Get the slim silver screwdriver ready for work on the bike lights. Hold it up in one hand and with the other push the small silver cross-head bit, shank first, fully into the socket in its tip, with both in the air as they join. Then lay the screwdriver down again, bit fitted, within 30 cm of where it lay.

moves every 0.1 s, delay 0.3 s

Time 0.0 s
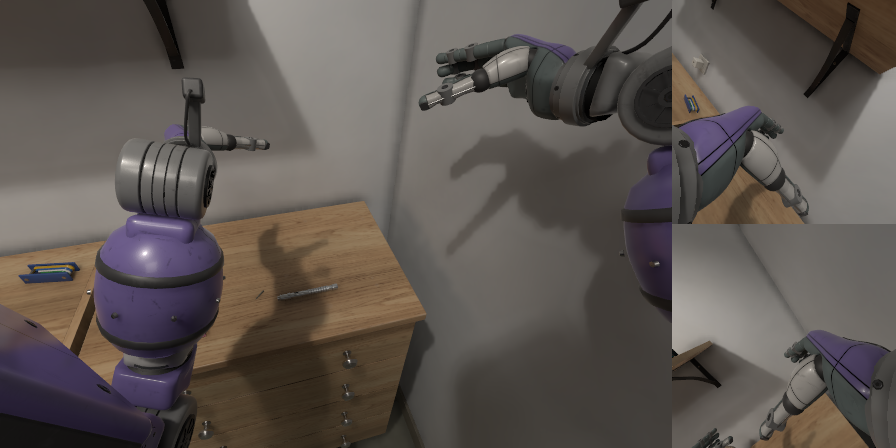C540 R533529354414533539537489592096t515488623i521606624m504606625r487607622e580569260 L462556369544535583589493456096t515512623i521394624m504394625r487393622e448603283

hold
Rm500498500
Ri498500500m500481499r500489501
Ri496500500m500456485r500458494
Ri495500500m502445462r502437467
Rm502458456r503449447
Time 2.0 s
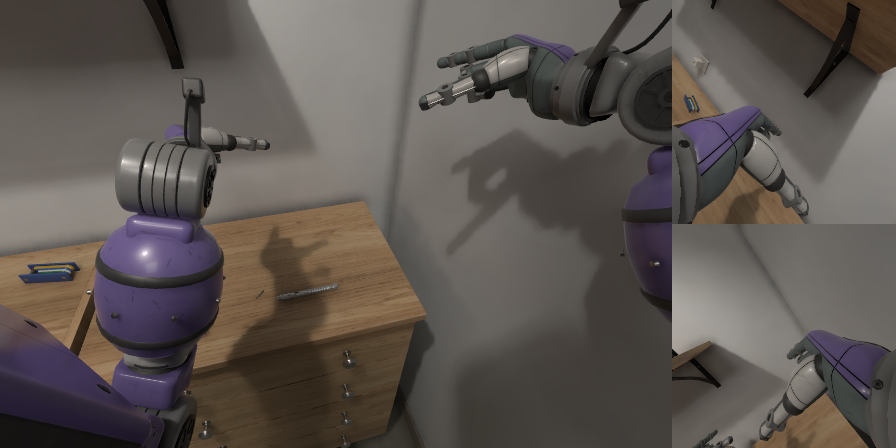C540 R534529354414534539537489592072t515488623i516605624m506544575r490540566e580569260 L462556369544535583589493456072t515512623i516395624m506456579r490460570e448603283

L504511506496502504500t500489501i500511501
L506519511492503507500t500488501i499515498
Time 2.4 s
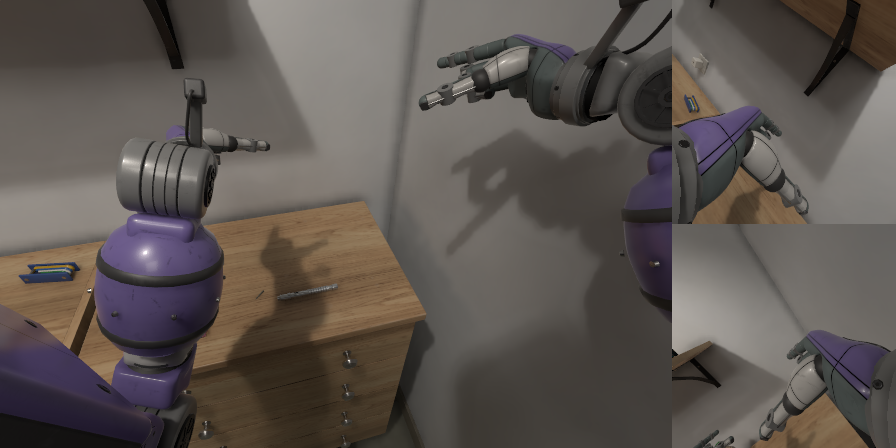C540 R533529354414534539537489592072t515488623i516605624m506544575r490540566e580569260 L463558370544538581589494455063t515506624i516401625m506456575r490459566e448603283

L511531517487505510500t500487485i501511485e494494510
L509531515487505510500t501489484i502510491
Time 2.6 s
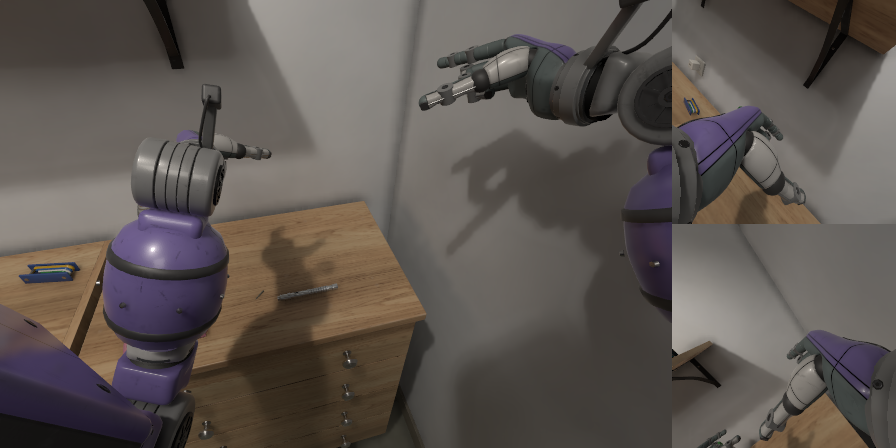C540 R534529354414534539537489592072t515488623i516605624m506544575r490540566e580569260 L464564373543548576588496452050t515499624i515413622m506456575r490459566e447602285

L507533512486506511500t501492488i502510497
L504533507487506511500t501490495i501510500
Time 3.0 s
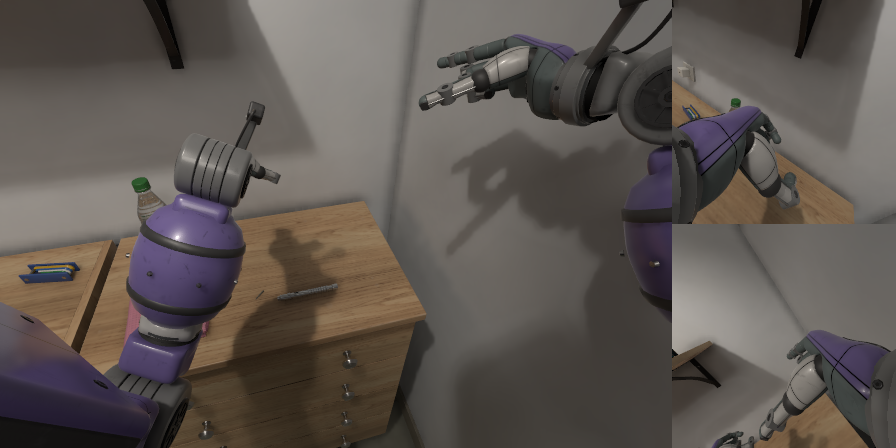C540 R534529354414534539537489592072t515488623i516605624m506544575r490540566e580569260 L468579379540568561584500446028t516484608i517427608m506456575r490459566e445600289

L497535493486505510500i501504500e489499498
L494537488486505511500i500502500e486500494
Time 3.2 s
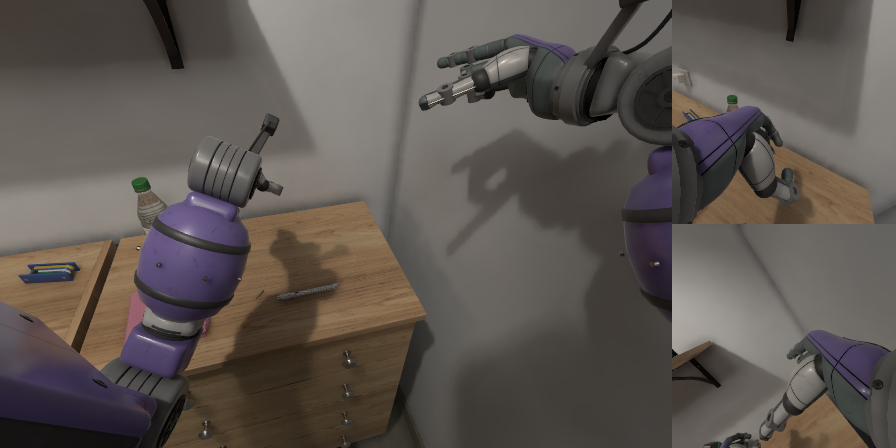C540 R534529354414534539537489592072t515488623i516605624m506544575r490540566e580569260 L469586380536577553582501443018t517478607i517433608m506456575r490459566e444599289

L491539484486506511500t499503500i500503499
L490540482487505510500t500499498i501508496m500500497r500500498
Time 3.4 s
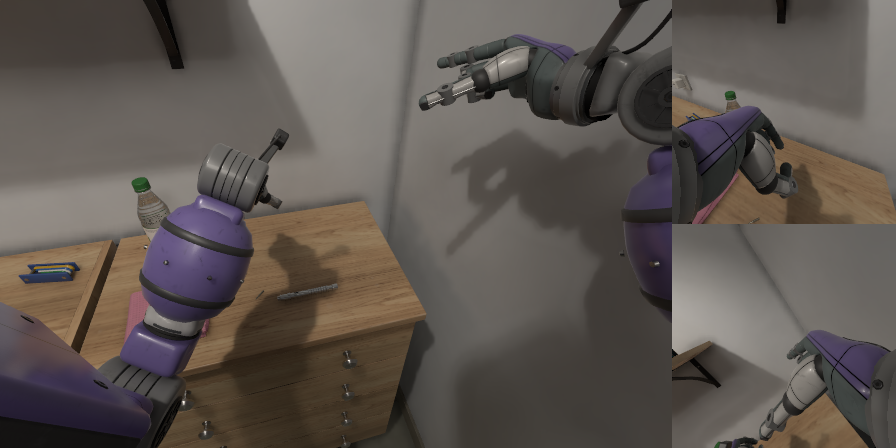C540 R534529354414534539537489592072t515488623i516605624m506544575r490540566e580569260 L468594378532584544580501440011t517472606i518435608m506456574r490459566e442599289

L490543481488505510500t500499500i500501500m501500500r500501500
L491544482490504508500t500498499i500502499m501500500
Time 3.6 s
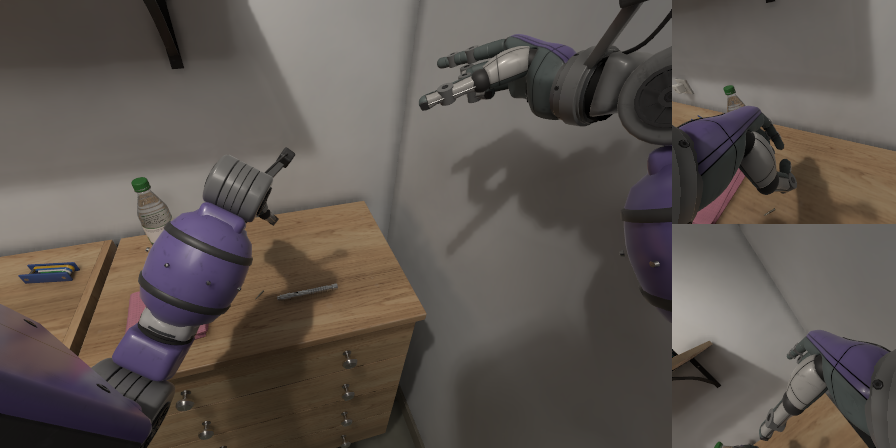C540 R533529354414534539537489592072t515488623i516605624m506544575r490540566e580569260 L466603374526591534577502436009t517471606i518437608m506456574r490459566e439599287

L491545483491503507500t501493498i501504498m500500498r500500498e489504483
L493543485493503505500t500499501i499498501m499500501r500500501
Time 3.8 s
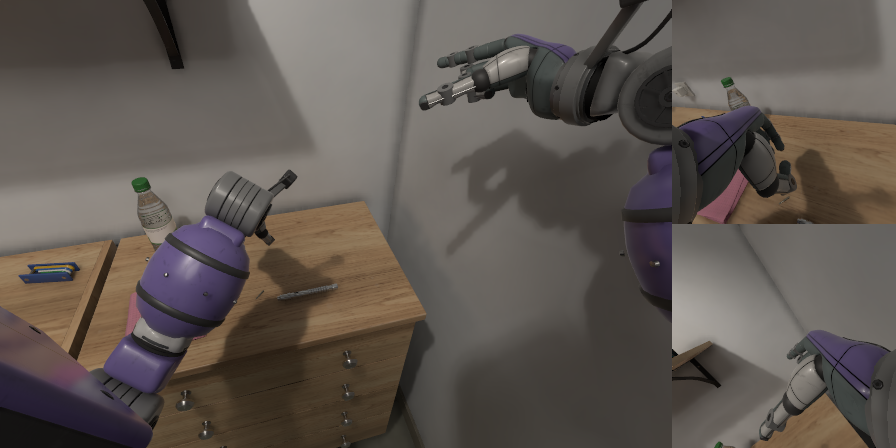C540 R534529354414534539537489592072t515488623i516605624m506544575r490540566e580569260 L463612370520595524574501433006t517470605i518441606m506456573r490460565e437601283

L495535489495502504500i499496502
L496527492497501503500r500500502
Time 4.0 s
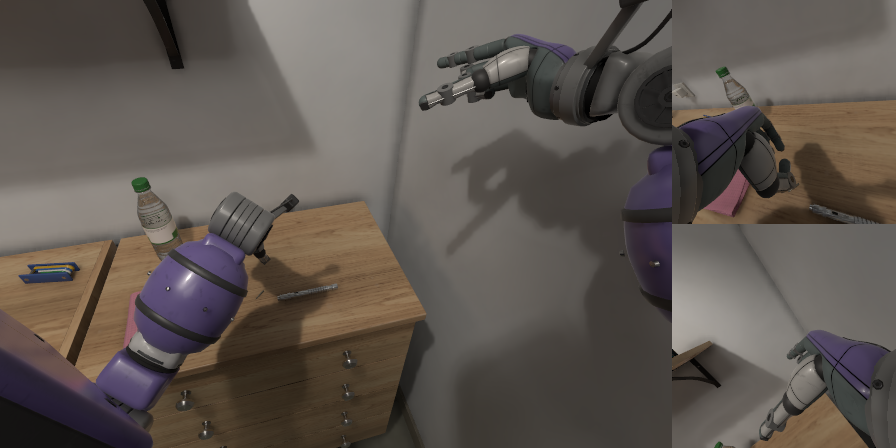C540 R534529354414534539537489592072t515488623i516605624m506544575r490540566e580569260 L461622366515597517573501431005t517469605i518441606m507456573r490460565e434601279

L497521494498501501500
L499513497
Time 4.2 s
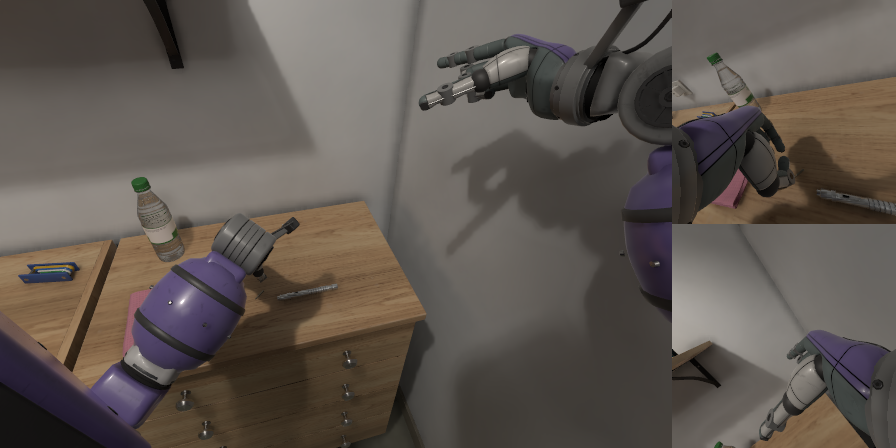C540 R533529354414534539537489592072t515488623i516605624m506544575r490540566e580569260 L460630363512598513571500430005t517467606i518439607m506457574r490460566e433602276

L499505499
L500500500500500501500
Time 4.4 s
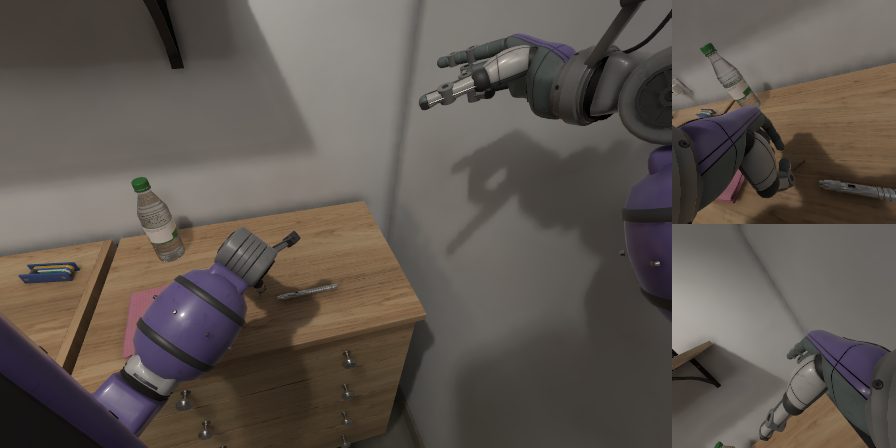C540 R534529354414534539537489592072t515488623i516605624m506544575r490540566e580569260 L459635362511599511571500429007t517468606i518437608m506457574r490460566e433603274

L500499500
hold
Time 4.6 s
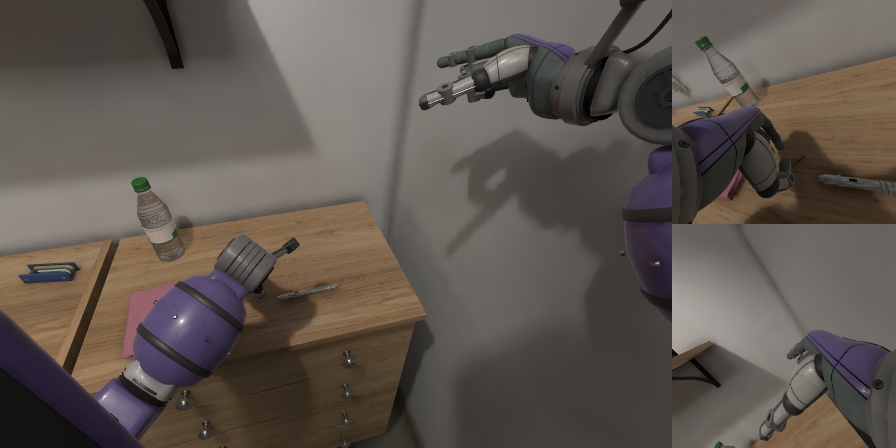C540 R533529354414534539537489592072t515488623i516605624m506544575r490540566e580569260 L459637361512599511571500429007t517469607i518437608m506457574r490460566e433603274

hold
L502508502
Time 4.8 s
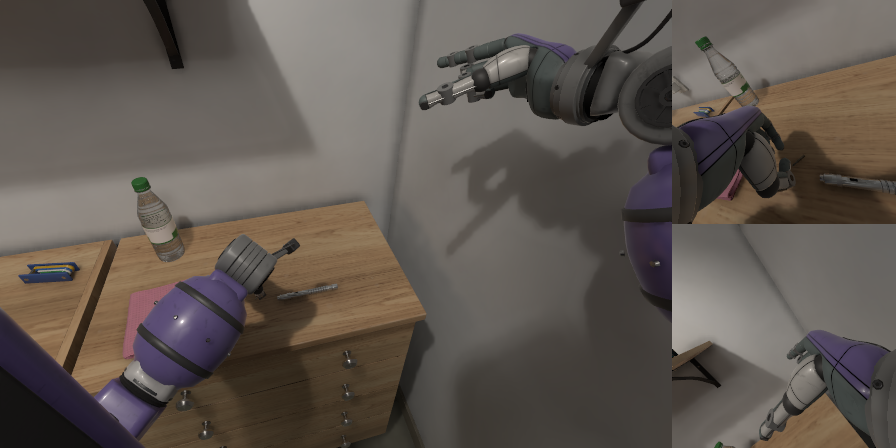C540 R533529354414534539537489592072t515488623i516605624m506544575r490540566e580569260 L459636361511599511571500429007t517469607i518437608m506457574r490460566e433603274

L504516504
L504516504
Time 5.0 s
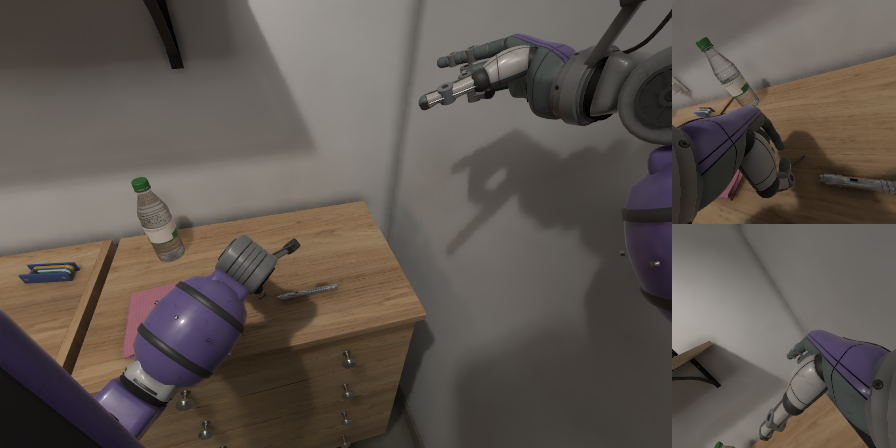C540 R533529354414534539537489592072t515488623i516605624m506544575r490540566e580569260 L459636361511599511571500429007t517469607i518437608m506457574r490460566e433603274

L501511502
L500506500
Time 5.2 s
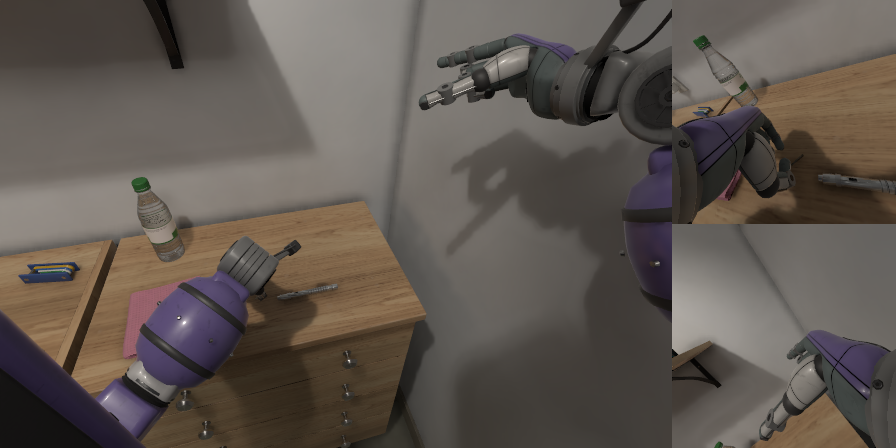C540 R534529354414534539537489592072t515488623i516605624m506544575r490540566e580569260 L460640362511599511571500429007t517469607i518437608m506457574r490460566e434603274

hold
hold
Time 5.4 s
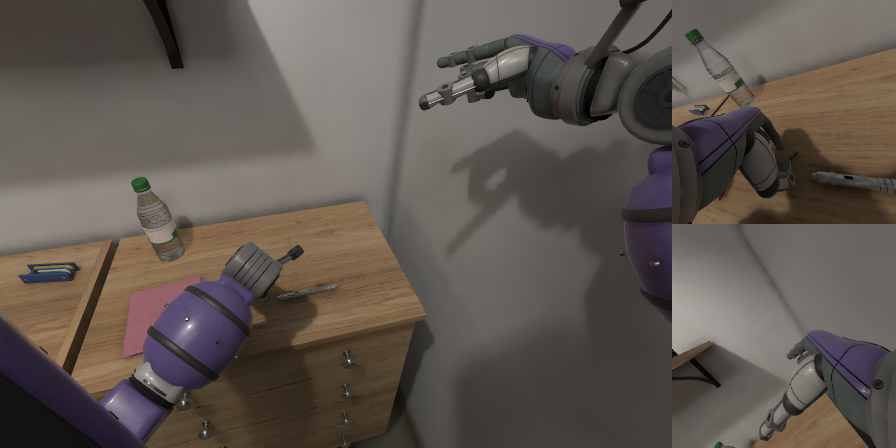C540 R533529354414534539537489592072t515488623i516605624m506544575r490540566e580569260 L460642363511599511571500429007t517469607i518437608m506457574r490460566e435603274

hold
hold
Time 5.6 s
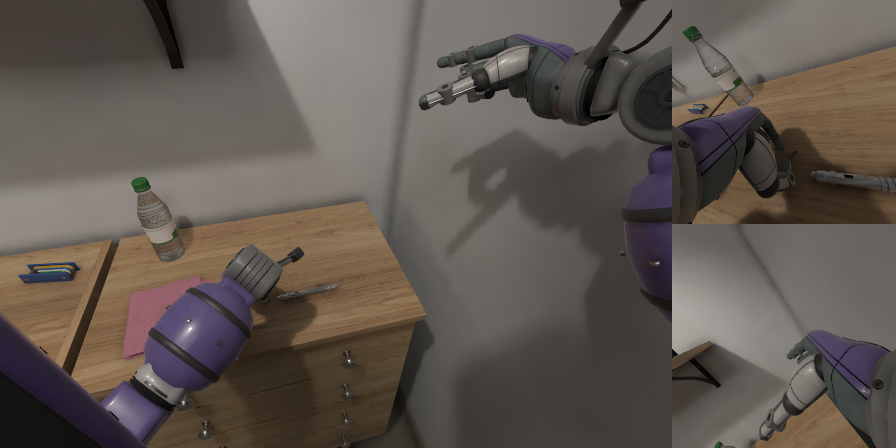C540 R534529354414534539537489592072t515488623i516605624m506544575r490540566e580569260 L460643363511599511571500429007t517469607i518437608m506457574r490460566e435604274

L500502500
L500503500
L500503500
L500503500
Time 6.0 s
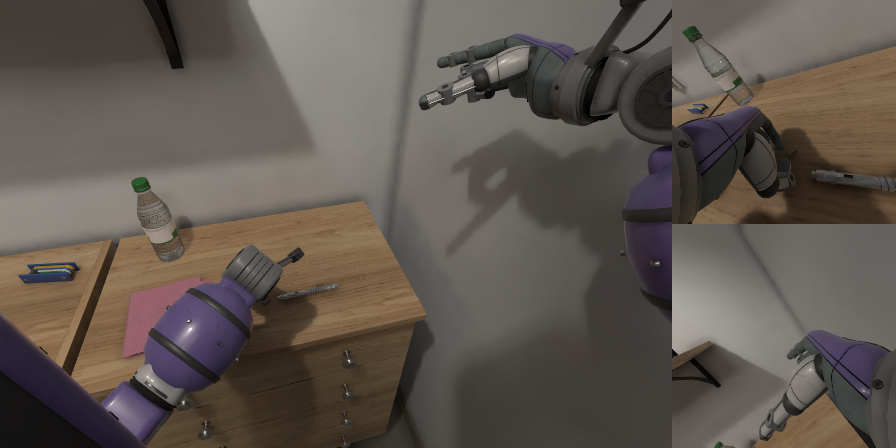C540 R533529354414534539537489592072t515488623i516605624m506544575r490540566e580569260 L460643363511599511571500429007t517469607i518437608m506457574r490460566e435604274

L500503500
L500503500
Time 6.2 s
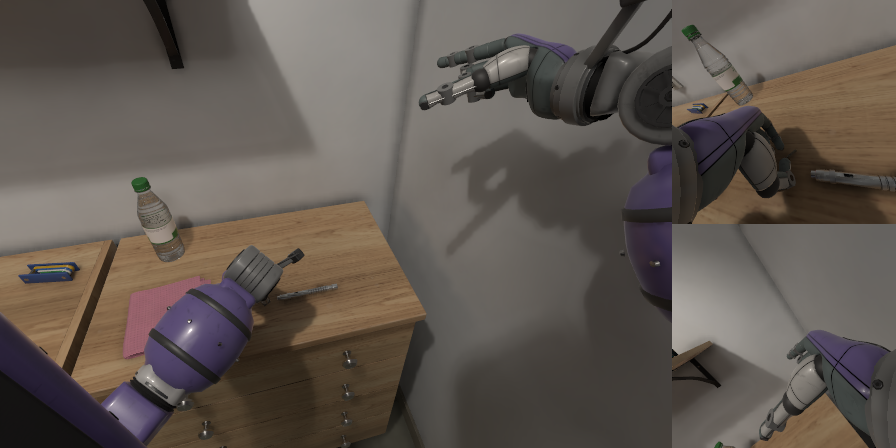C540 R534529354414534539537489592072t515488623i516605624m506544575r490540566e580569260 L460644363511599511571500429007t517469607i518437608m506457574r490460566e435604273

L500503500
L500503500
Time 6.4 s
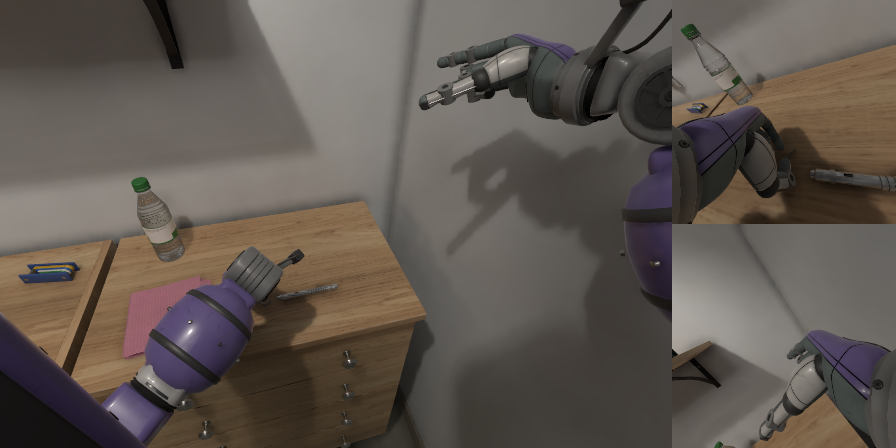C540 R533529354414534539537489592072t515488623i516605624m506544575r490540566e580569260 L460644363511599511571500429007t517469607i518437608m506457574r490460566e435604273

L500503500
L500503500
